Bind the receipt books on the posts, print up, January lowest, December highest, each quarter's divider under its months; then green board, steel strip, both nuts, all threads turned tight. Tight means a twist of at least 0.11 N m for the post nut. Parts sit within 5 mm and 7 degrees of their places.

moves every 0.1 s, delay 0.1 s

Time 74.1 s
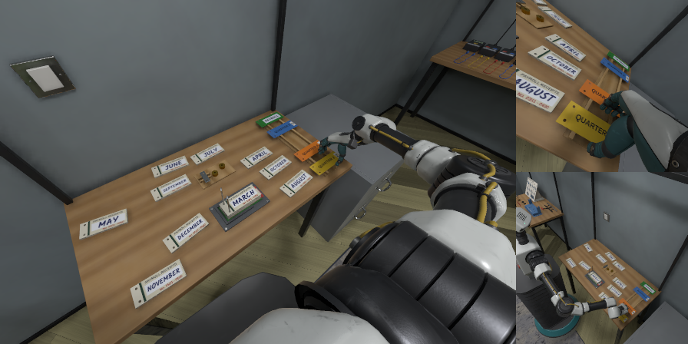C550 R580650396494600496439500579068t515506625i521588625m504588626r488589622l472591609e605576302 E466549

R503503496
R502510497
R502516498
R501519497500501500500
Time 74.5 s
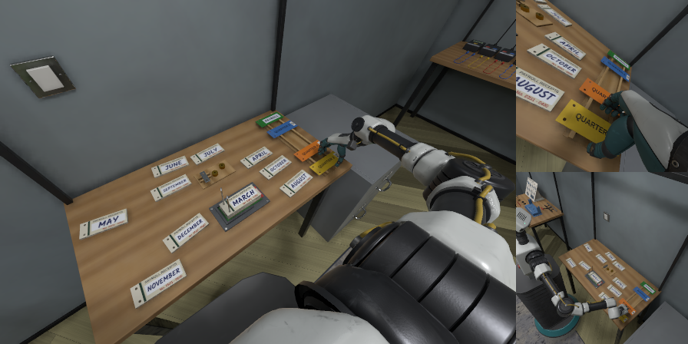C550 R580654396494600496439500579068t515505625i521588625m504588626r488589622l472591609e603581302 E466549

R502516497t500509500i500490500m500490500r500491500l500491500
R502510497t500502500i500498500m500499500r500493500l500494500
Ri500498500m500498500r500499500l500499500
Rt500503500i500495500m500495500r500495500l500496500
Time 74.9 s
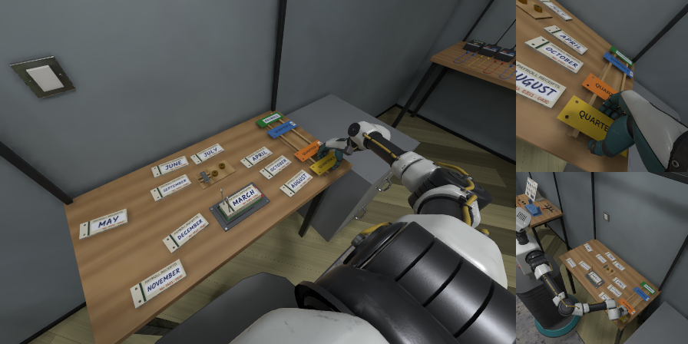C550 R580658397494600496440500580061t515509625i521584625m504585626r488583622l472585609e600585302 E466549

Rt500504500i500495500m500495500l500495500
Ri500495500m500495500r500495500l500496500
Rt500501500i500499500m500499500r500495500l500496500
Rt500503500m500499499r500499500
